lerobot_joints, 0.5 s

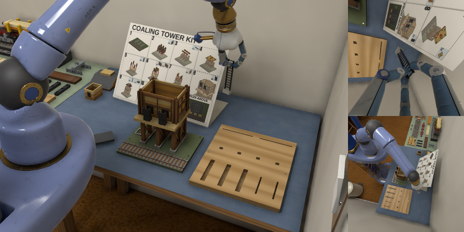R joints 22 45 -11 73 20 44 -27, 643 -286 222, 34 -7 -94, 91 -21 35, 9, tips 0 -1 143, 19 7 146, -16 5 146. Torso joints 572. Base. Camera -403 -561 733, 76 34 -56, 42 -91 1
{"j1.pos": 22.0, "j2.pos": 45.4, "j3.pos": -10.7, "j4.pos": 73.4, "j5.pos": 19.5, "j6.pos": 43.6, "j7.pos": -27.3, "grip.pos": 6, "thumb_x.pos": 0.0, "thumb_y.pos": -1.1, "thumb_z.pos": 142.9, "index_x.pos": 18.6, "index_y.pos": 7.4, "index_z.pos": 145.6, "middle_x.pos": -15.5, "middle_y.pos": 5.3, "middle_z.pos": 145.9, "t1.pos": 572.4, "forward.pos": 0.0, "left.pos": 0.0, "turn_left.pos": 0.0}

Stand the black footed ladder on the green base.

{"j1.pos": 0.8, "j2.pos": 35.1, "j3.pos": -22.2, "j4.pos": 78.7, "j5.pos": 11.9, "j6.pos": 51.8, "j7.pos": 7.4, "grip.pos": 0, "thumb_x.pos": 0.0, "thumb_y.pos": 0.6, "thumb_z.pos": 141.7, "index_x.pos": 7.6, "index_y.pos": 6.4, "index_z.pos": 141.6, "middle_x.pos": -4.4, "middle_y.pos": 3.0, "middle_z.pos": 141.1, "t1.pos": 572.4, "forward.pos": 0.0, "left.pos": -0.1, "turn_left.pos": 0.0}
